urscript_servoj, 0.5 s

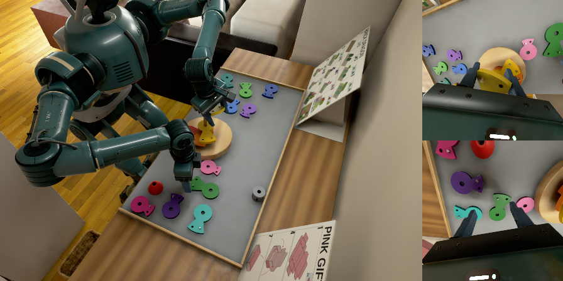R joints 104 53 -107 106 -85 79 -151, 460 -241 839, 5 2 -100, -39 92 0, 73. L joints 115 -1 -106 82 -77 88 54, 463 -34 920, 20 21 -96, -37 -89 -27, 55. Torso joints 269. Base. Camera 714 -606 1564, -27 57 -78, 90 43 -1
servoj([1.8097, 0.9231, -1.8686, 1.8442, -1.4838, 1.3852, -2.6436]) # right
rq_move(87) # right
servoj([1.9987, -0.0113, -1.8465, 1.4248, -1.3423, 1.5403, 0.9481]) # left
rq_move(127) # left
set_torso([0.269])
set_base([0.000, 0.000, 0.0000])

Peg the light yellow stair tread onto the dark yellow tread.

servoj([1.8098, 0.9237, -1.8688, 1.8457, -1.4846, 1.3848, -2.6425]) # right
servoj([1.9752, 0.0410, -1.7807, 1.3921, -1.2694, 1.5409, 0.8572]) # left
set_base([0.000, 0.000, -0.0003])
